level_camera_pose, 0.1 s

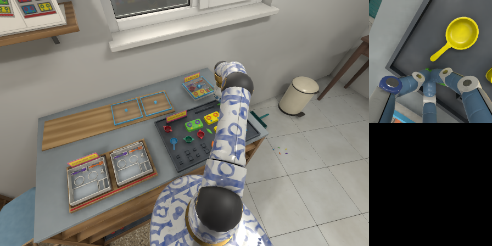R 222 747 738, 17 98 11, -84 21 -51, 0, tips 0 -8 146, 8 3 147, -8 3 147. Base. Camera 781, 0 79 61, 100 0 0
R555687434517598511416521449000t500500500i500500500m500500500 B500500500

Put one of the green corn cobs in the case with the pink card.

R556687433517598512419521445000t500503498i495498497m506498497
